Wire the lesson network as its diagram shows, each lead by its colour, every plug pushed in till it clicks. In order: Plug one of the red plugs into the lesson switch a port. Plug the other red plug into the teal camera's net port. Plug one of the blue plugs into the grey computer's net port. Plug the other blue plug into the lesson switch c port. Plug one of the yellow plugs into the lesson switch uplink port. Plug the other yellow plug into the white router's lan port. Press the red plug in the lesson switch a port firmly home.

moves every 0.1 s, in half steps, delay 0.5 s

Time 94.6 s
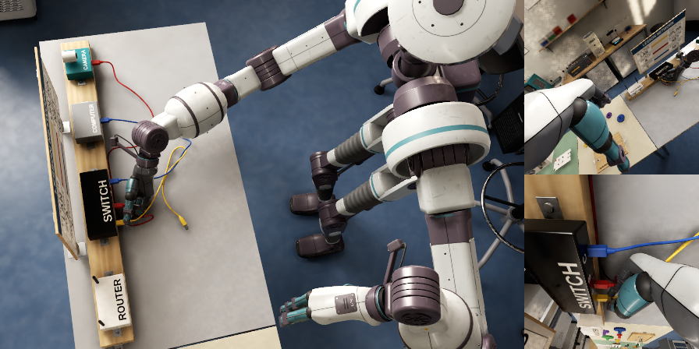C567 R450916376473506404521598500000t520546652i525570654m509554585e550890497 L563795297499600500599501514119t521514652i530370654m506370654e657829275

R514502525
R521494535
R525482539
R531462536500496504500i500501500
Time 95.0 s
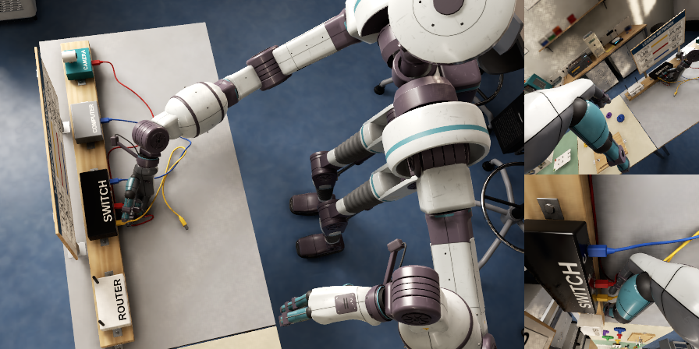C567 R450916377473506404521598501011t522535653i523579654m509554593e550890497 L563795297499600500599501514119t521514652i530370654m506370654e657829275

R537446529504490511500i500497500
R536448518508480520500i501496500
R527470509513470529500e480478539
R521488504515464537500i500498500
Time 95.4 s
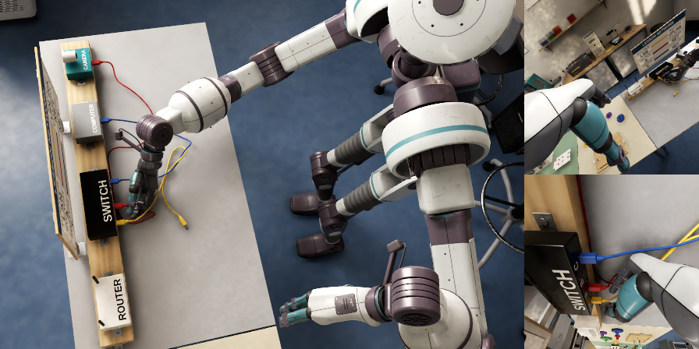C567 R453916381473507404522598502011t521537653i523582655m509554593e552892501 L563795297499600500599501514119t521514652i530370654m506370654e657829275

R516494504516460539500
R516498504518460540500
R515498501518462540500
R518502500519462538500
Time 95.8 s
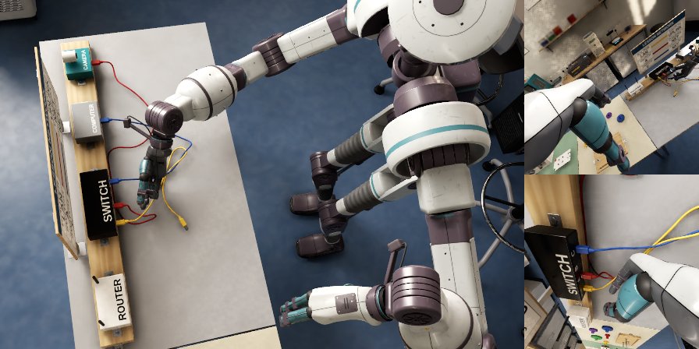C567 R461905388482509402511599507010t521537653i523580655m509554593e554892511 L563795297499600500599501514119t521514652i530370654m506370654e657829275

R516500499519462538500
R516500499518462540500
R514502498516464539500
R517504497517464538500
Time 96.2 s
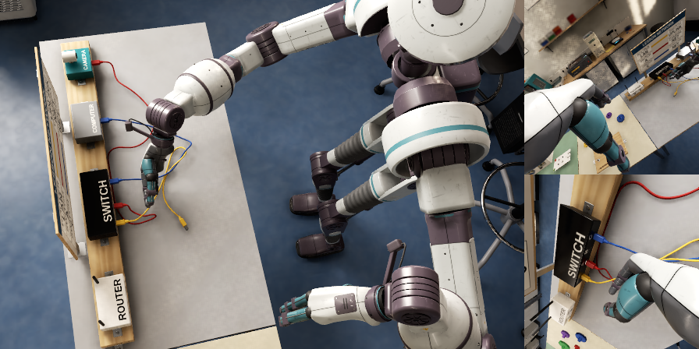C567 R466905388505520402478596518010t521537653i523579655m509554593e549887517 L563795297499600500599501514119t521514652i530370654m506370654e657829275

R517502497519462538500e477472515
R517502497518462540500e476472517
R517502497518462540500
R520506496517462538500
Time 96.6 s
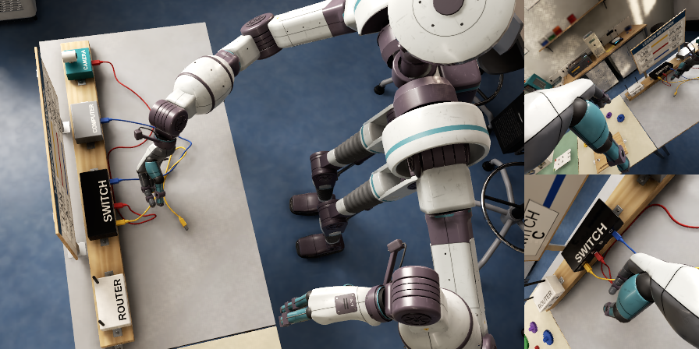C567 R470906388523537410446582520010t521537653i523579655m509554593e544882520 L563795297499600500599501514119t521514652i530370654m506370654e657829275

R518502495516464539500
R520504496516464539500
R521504495518462540500
R521504495519462538500
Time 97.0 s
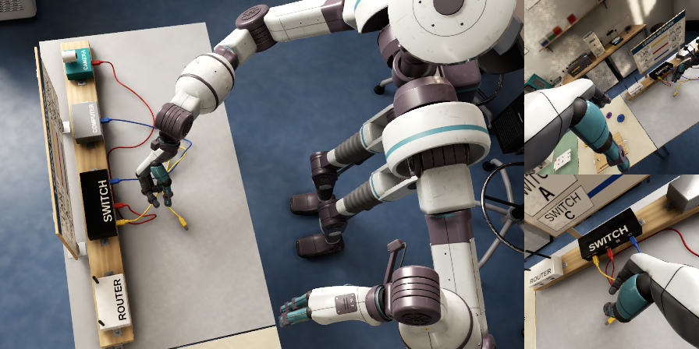C567 R474907388533556424421561511010t521537653i523579655m509554593e540877523 L563795297499600500599501514119t521514652i530370654m506370654e657829275

R522506495517464538500e484476510
R520506496514468534500
R517506497513472529500
R514504498511476523500
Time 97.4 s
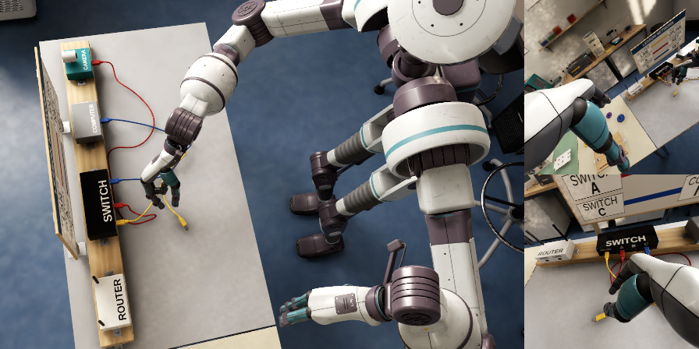C567 R478909388533573440408538496010t521537653i523579655m509554593e537873526 L563795297499600500599501514119t521514652i530370654m506370654e657829275

R510500498507482517500
R507502499504490511500
R503502499502496505500
hold
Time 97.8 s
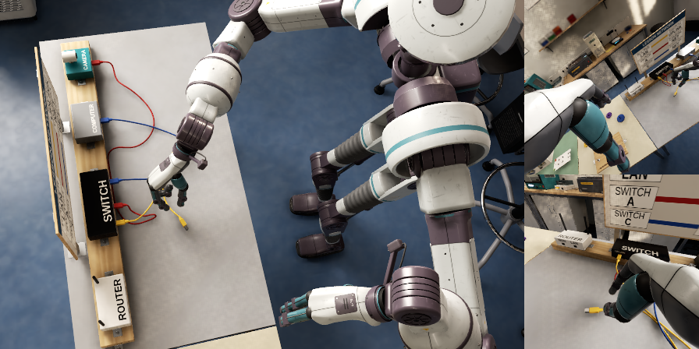C567 R482911388523589459405511471010t521537653i523579655m509554593e534868527 L563795297499600500599501514119t521514652i530370654m506370654e657829275

hold
R507510490501500498500
R512520479501498498500
R517532470
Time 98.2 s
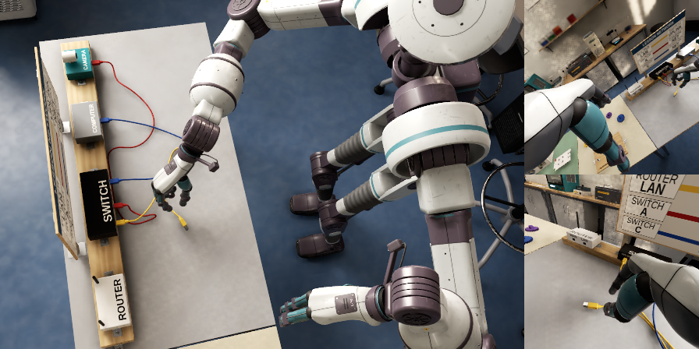C567 R484912388516593466408502461010t521537653i523579655m509554593e533867528 L563795297499600500599501514119t521514652i530370654m506370654e657829275

R517538470500498500500
R513540478e505514480
R506534487
R503526495500500500500
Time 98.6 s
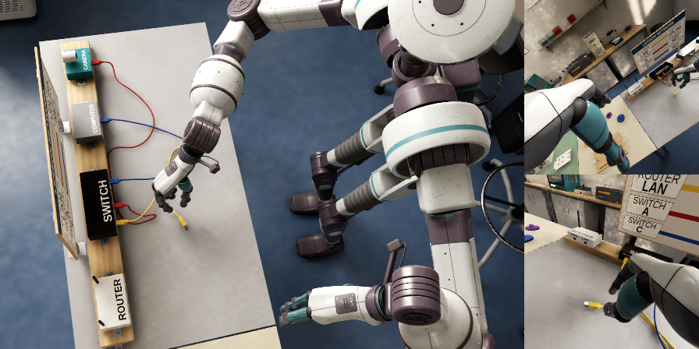C567 R485913387517593467408502461010t521537653i523579655m509554593e533867528 L563795297499600500599501514119t521514652i530370654m506370654e657829275

R503522499
hold
hold
hold
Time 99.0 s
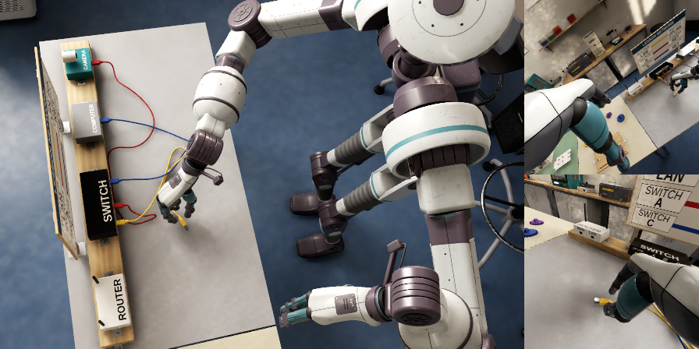C567 R487921382517593467409503460010t521537653i523579655m509554593e534871522 L563795297499600500599501514119t521514652i530370654m506370654e657829275

hold
Rt500503500i500496500
Rt500504500i501495500
Rt500504500i501494500
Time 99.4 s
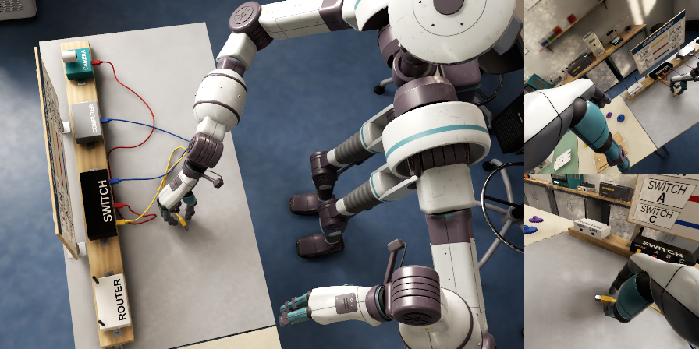C567 R488923381517593467409503460010t521537653i523579655m509554593e535872522 L563795297499600500599501514119t521514652i530370654m506370654e657829275

R502506501t500504500i501494500
Rt500504500i501494500
Rt500505500i501494500
Rt499505500
Rt500505498i501493497m500500499
Rt500511496i501488495m500499496
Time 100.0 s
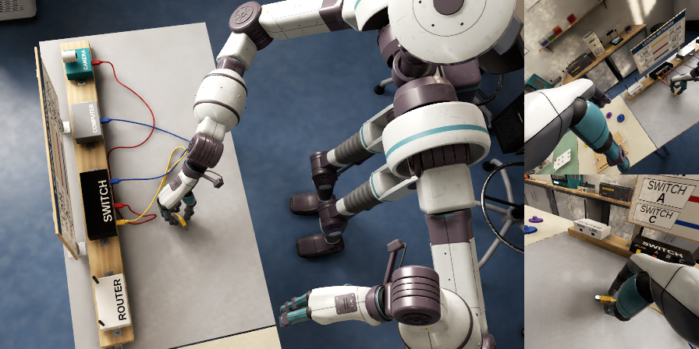C567 R488923381517593467409502460005t522540653i524575655m509554593e535872522 L563795297499600500599501514119t521514652i530370654m506370654e657829275

Rt501516494i502484493
R500500500i502485495m500500496
R498494499t501515495m500500496
R498484499t501513496i502488496m500500496
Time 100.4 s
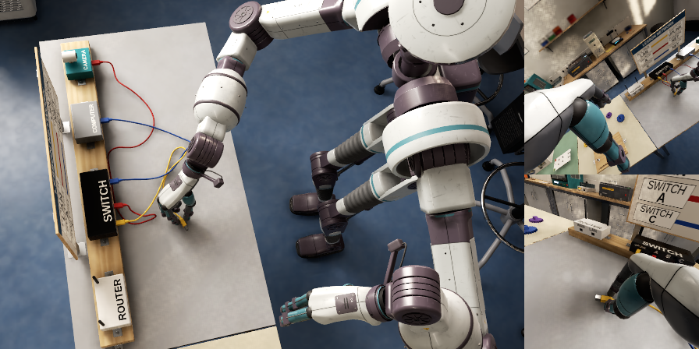C567 R488923381517593467409503460000t522542654i525571656m509554593e535872522 L563795297499600500599501514119t521514652i530370654m506370654e657829275

R500474500t501507498i502492497m500500496
R500468500t501506499i501493498m500500496
R501464498m500500496
R501470498m500500496
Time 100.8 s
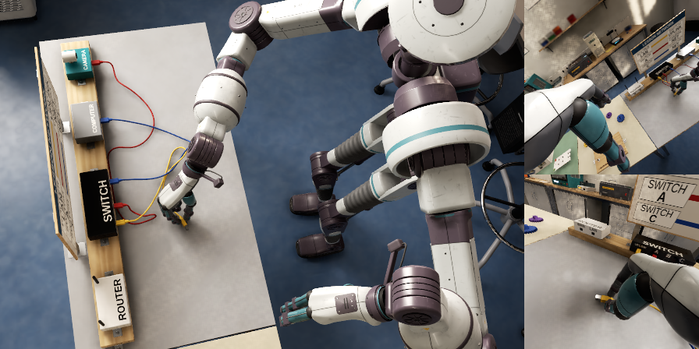C567 R488924381518593467409503460000t522543653i524569655m509554589e535872522 L563795297499600500599501514119t521514652i530370654m506370654e657829275

Rm500501497
hold
hold
R497482496498504495500t501507498m500501499
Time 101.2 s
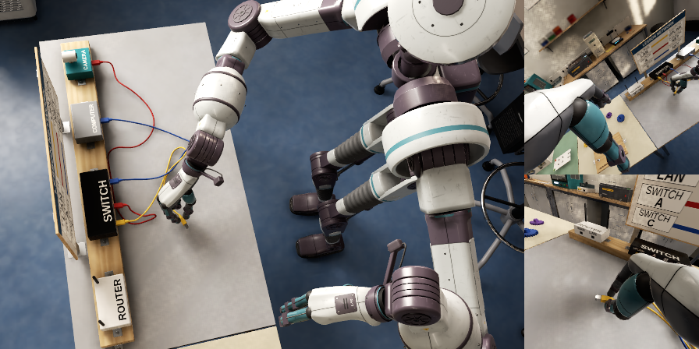C567 R488920381517593467408503460000t521543653i525570655m509554585e534871522 L563795297499600500599501514119t521514652i530370654m506370654e657829275

R494466490495510488500e487490489
R490466479491520478500t501508498
R487482471489528468500t501507498
R484490465486532462500
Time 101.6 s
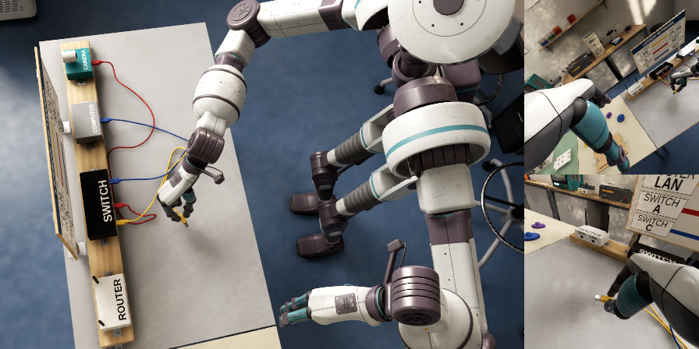C567 R488915381517593467408503460000t521543653i524570655m509554580e533870522 L563795297499600500599501514119t521514652i530370654m506370654e657829275

R483492462484534461500t501508497i501491497
R485496463484536461500t501510497i502490496
R485496463484538461500t501511497i502488496
R485500463484538461500t501513496i502487495e515522456
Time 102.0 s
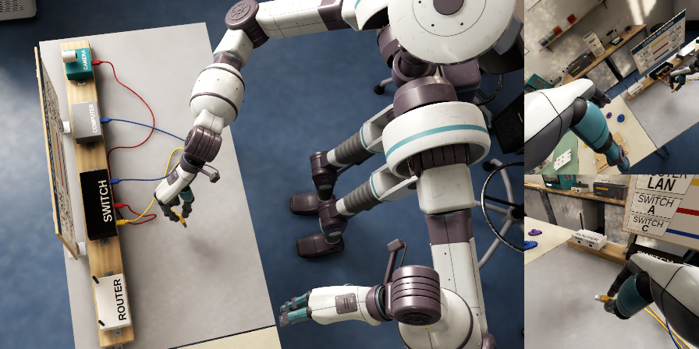C567 R487910379523590462406510467000t522543653i524570655m509556579e531869520 L563795297499600500599501514119t521514652i530370654m506370654e657829275

R485502463484538461500t502514496i502486495e515520456
R485502463482538460500t502515496i503485495e518524455
R487504462483536458500m500500499
R487504462484536461500
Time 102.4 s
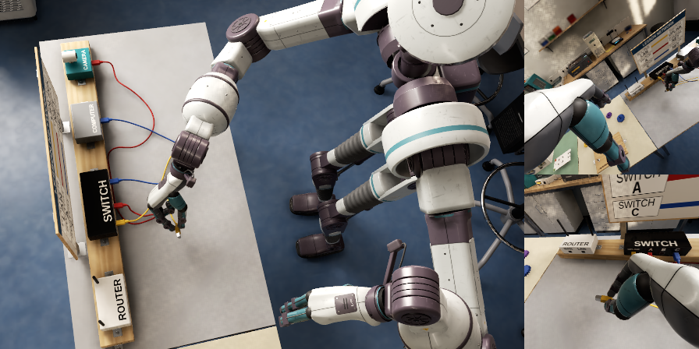C567 R484907370535576445407534488000t522543653i524570655m509556579e533874510 L563795297499600500599501514119t521514652i530370654m506370654e657829275

R488504461484538461500
R490508462484538461500
R490506462482538460500
R490508462482538460500
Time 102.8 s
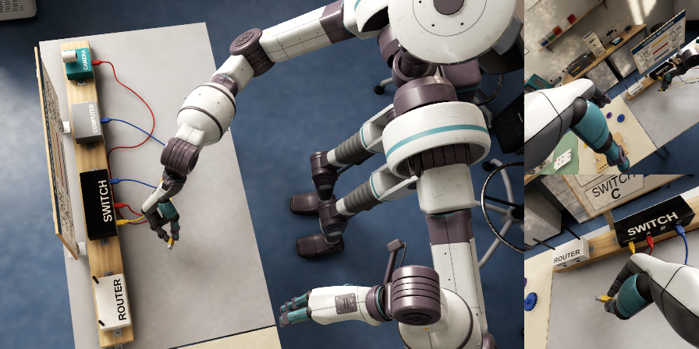C567 R481907362538557427421561506000t521543653i524570655m509556579e537879501 L563795297499600500599501514119t521514652i530370654m506370654e657829275

R490510462483536458500e529518452
R489510459485536459500e527514451
R489510459484538461500e530516448
R487516458484538461500e525512454
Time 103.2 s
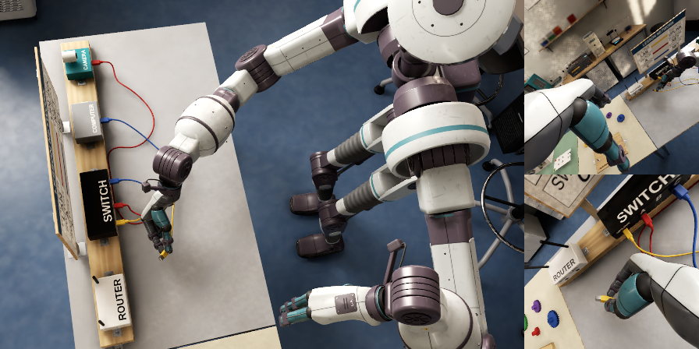C567 R478907353530536412446583516000t521544653i525570655m509556578e542884490 L563795297499600500599501514119t521514652i530370654m506370654e657829275

R485518459484536461500e506498470
R478522462487530467500e491488478
R474528467488524474500e482482482
R473532478495514484500i502483494e476480490
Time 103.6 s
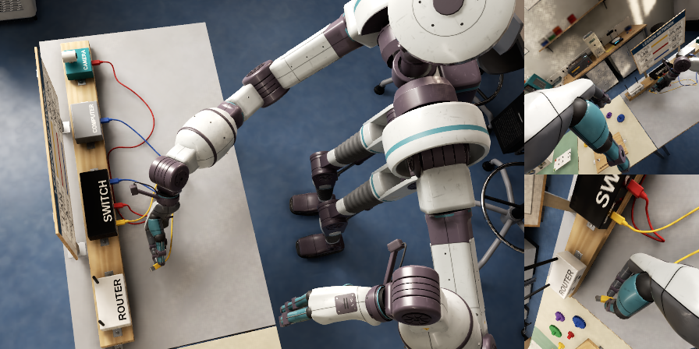C567 R475908344513518402478596515000t521544653i525570655m509556578e548888480 L563795297499600500599501514119t521514652i530370654m506370654e657829275

R471528490498506495500e470476498
R483518498e479484503
R493506501t501514496i502485495
Rt501513496i501486495
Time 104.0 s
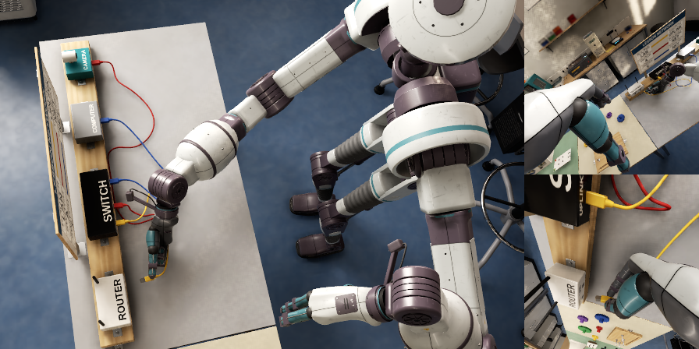C567 R471910336493507400505600506000t521544653i525570655m509556578e550888472 L563795297499600500599501514119t521514652i530370654m506370654e657829275

Rt501508498i501491497
Rt501507498
hold
hold
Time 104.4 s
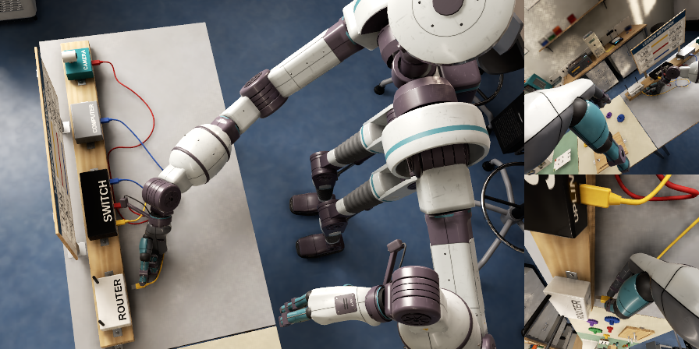C567 R465916332485504401515599501000t521543653i525570655m509556578e545884471 L563795297499600500599501514119t521514652i530370654m506370654e657829275

R495500497501502494500e490490497
R489500495501502489500e481480493
R486498493500502491500e479478494
R487502496e480482499
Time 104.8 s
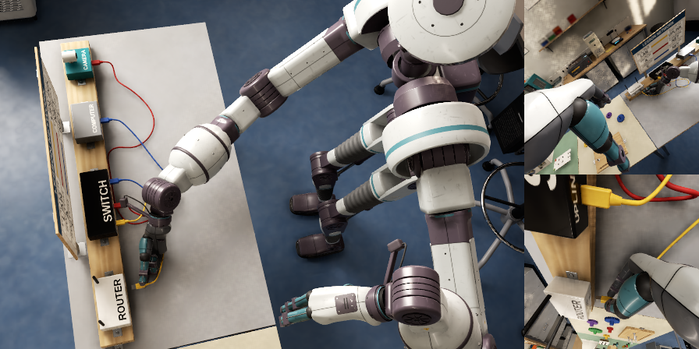C567 R465916332485504401515599502000t521543653i524570655m509556578e545884471 L563795297499600500599501514119t521514652i530370654m506370654e657829275

R488500496e481484502
R489498499e483484503
R492498498e485484504
R494500499e485486504
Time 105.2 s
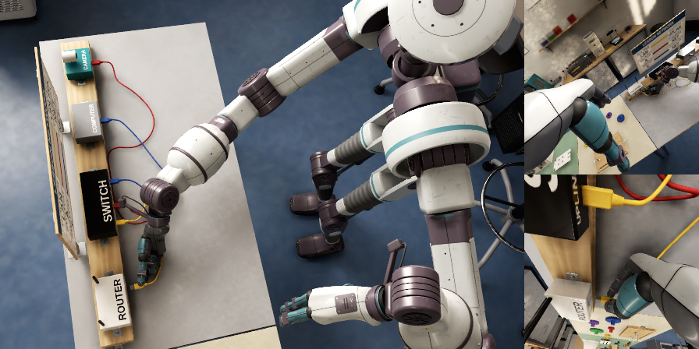C567 R464916332484505401519598502000t521542653i525570655m509556578e543882470 L563795297499600500599501514119t521514652i530370654m506370654e657829275

R493498496t501509497e485486504
R493498496t502510497i502489496e485486504
R490498497t502512497i502487496e484484501
R490498497t503513496i502486495e487484500
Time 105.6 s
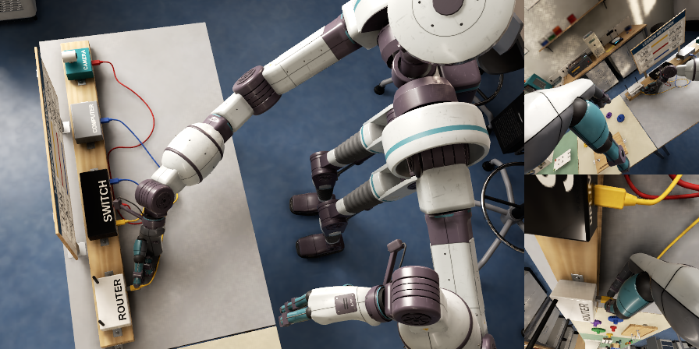C567 R462916331483505402521598501000t521542653i525570655m509556578e539879470 L563795297499600500599501514119t521514652i530370654m506370654e657829275

R490498497t503514496i502484495e490488497
R492498498t504515496i503482494
R492498498
hold
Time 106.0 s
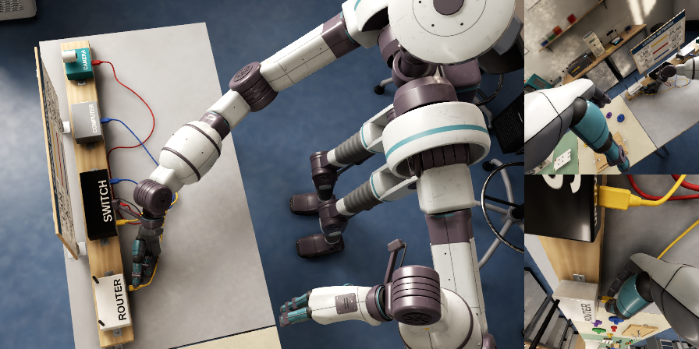C567 R460916331484505401521598502000t520543653i525570655m509556578e536876471 L563795297499600500599501514119t521514652i530370654m506370654e657829275

hold
R496500498t503511497i502487496
R500500500t501504499i501495499
R500500500500500500500t500499500i500501500
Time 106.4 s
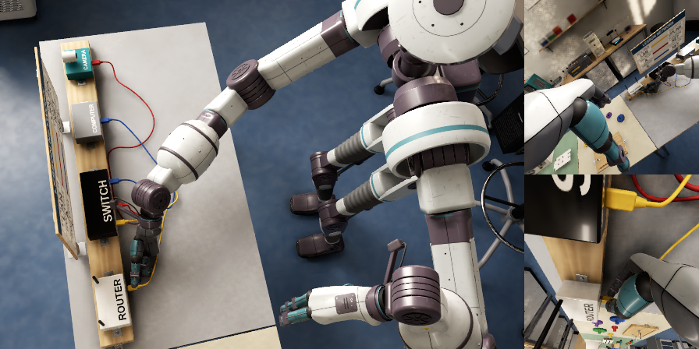C567 R459916331484505401521598502000t519544653i524570656m509556578e534874471 L563795297499600500599501514119t521514652i530370654m506370654e657829275

hold
R501498498t500499500
R503498499t500499500i500500499
R509498500t500497500i499502500
R514500498t501493500i499508499m500498503
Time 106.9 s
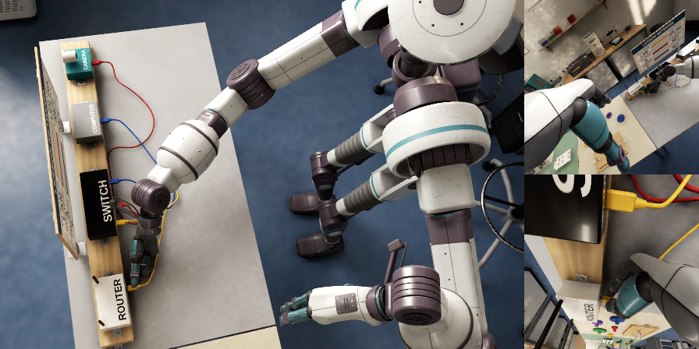C567 R459916331484505401521598502000t519544653i525571656m509556578e534874471 L563795297499600500599501514119t521514652i530370654m506370654e657829275

R517500497t502495500m500499505
R514498498t502498500i499504499m500499510
R509500500t502501500i499500500m500500509
Rt501502500i500498500m500500507
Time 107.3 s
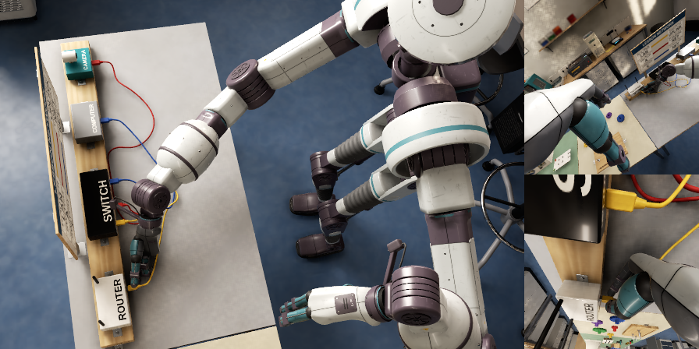C567 R459916331484505401521598502002t519542653i525572656m509556578e534874471 L563795297499600500599501514119t521514652i530370654m506370654e657829275

Rm500501506
Rm499501507
Rt500501500i500498500m499501504
R500498500t500504500i500495500m500500501
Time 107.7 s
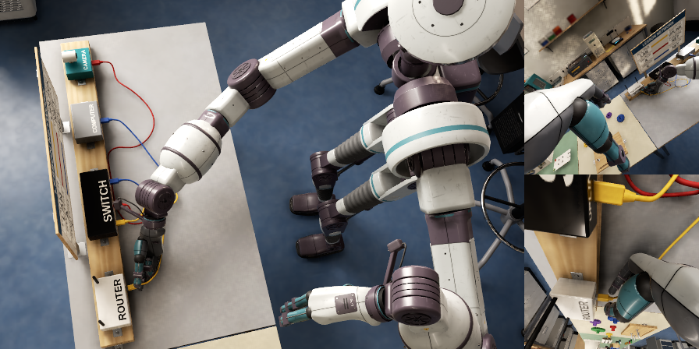C567 R462916330484505401521598502010t520537653i523580655m509554584e535875473 L563795297499600500599501514119t521514652i530370654m506370654e657829275

R501498503m500500498
Rt501504500i501495500
Rt500504500i500495500m500500499
Rt500504500i501495500
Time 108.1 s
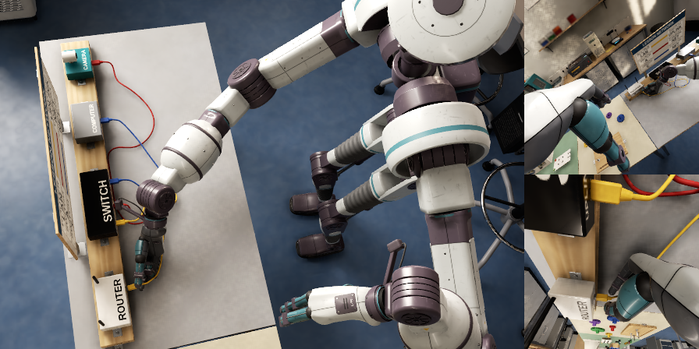C567 R463916330484505401521598502007t521539653i523578655m509554592e535876473 L563795297499600500599501514119t521514652i530370654m506370654e657829275

Rt500504500i500499500
R497500496t500502500
R496500496t501511496i502486495m500500498
R493498496t503523491i505473489m500499496
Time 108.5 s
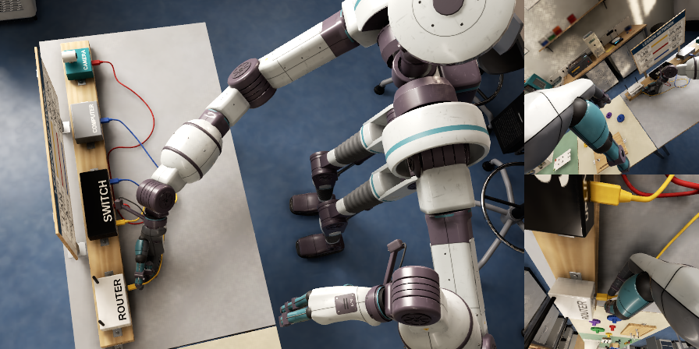C567 R463916331484505401521598502001t521543653i524573655m508555593e535876473 L563795297499600500599501514119t521514652i530370654m506370654e657829275

R490498497t503525490i505471488
R486496497499500502500t504525490m500500496
R484496496t505527488i506469486m500500496
R481496497t505530487i505465483m500500496
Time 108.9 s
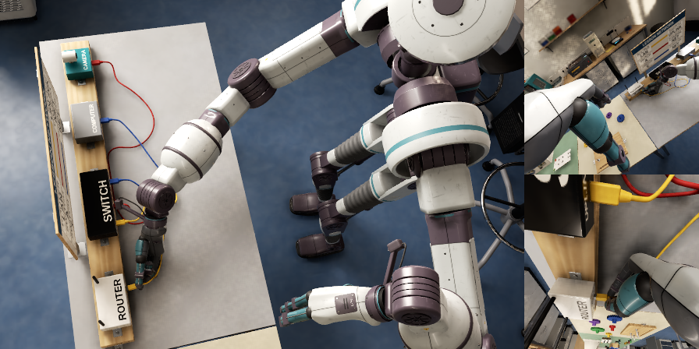C567 R463916331484505401521598502000t521546653i524572656m508555593e535876473 L563795297499600500599501514119t521514652i530370654m506370654e657829275

R481496497i506465483m500500496
Rt506529487m500500496
Rm500500496
hold
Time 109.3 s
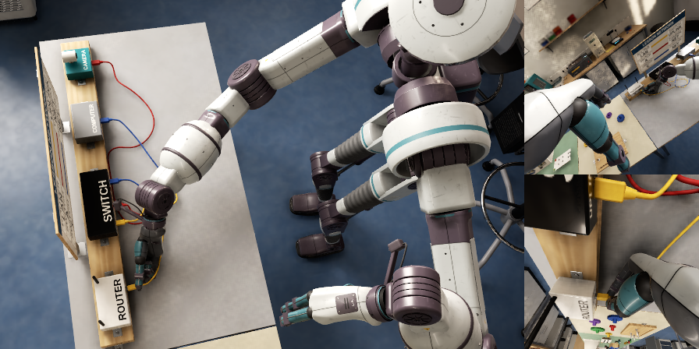C567 R462916330484505401521598502000t520549652i525570655m508554589e535875472 L564795297499600500599501514119t521514652i530370654m506370654e658829275

Rm500501497
hold
R496498500t505519492i505475489m500500501
R500498500500500500500t503502498i501494496m500501505
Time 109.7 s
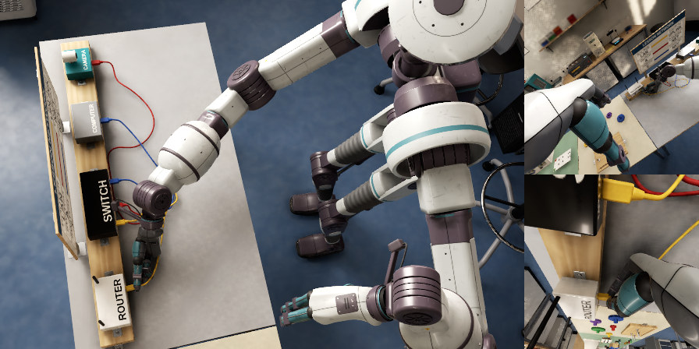C567 R461916330485505401521598502000t519550652i524570655m508554584e535874471 L564795297499600500599501514119t521514652i530370654m506370654e657829275

Rt502489501i499507499m500499511
Rt502488502i499509500
R501500503t502487502i499509501m500501506
Rt500494501m500501505
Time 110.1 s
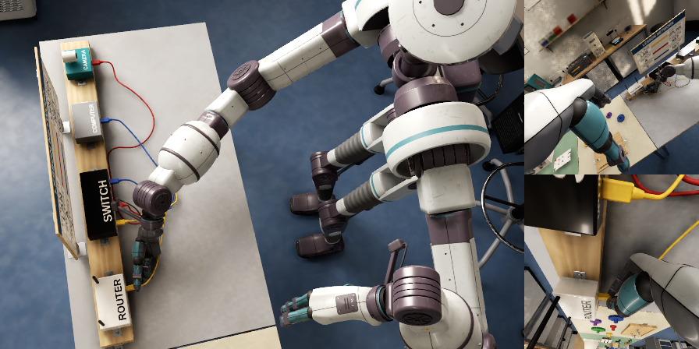C567 R461916330484505401521598502000t519550652i524570655m508555580e535874471 L564795297499600500599501514119t521514652i530370654m506370654e657829275

R504500504t500499500i500501500m500500505
R504500509
R510500521
R514496529e502510541
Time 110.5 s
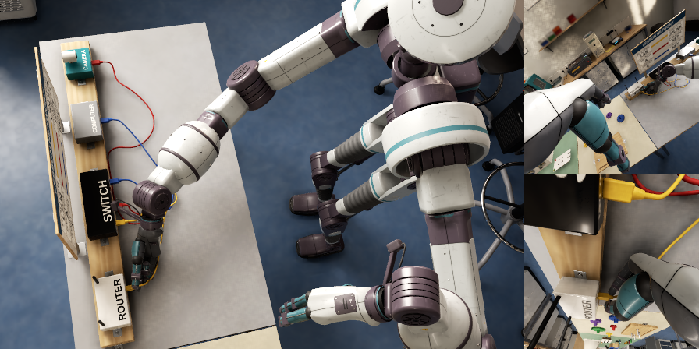C567 R461915330484505401521598502006t522540653i524577655m508554590e535874471 L563795297499600500599501514119t521514652i530370654m506370654e657829275

R522484538e500510554
R529466541m500500499
R538442541504494506500
R540424540509488513500m500500498
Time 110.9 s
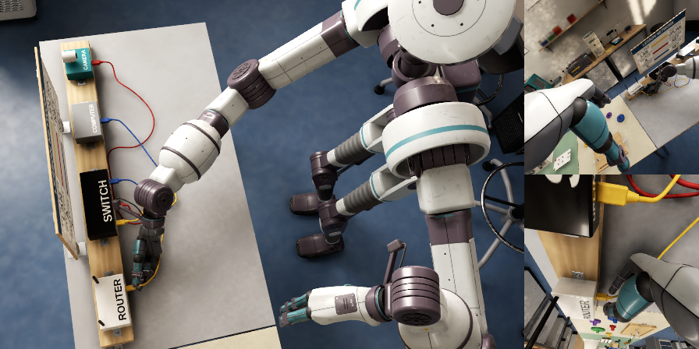C567 R462915330484505401521598502011t522536653i523580655m508554595e535875472 L563795297499600500599501514119t521514652i530370654m506370654e657829275

R532428547517478524500
R524444555523468534500m500500498e456450561
R518456558527464540500
R514464556529464541500
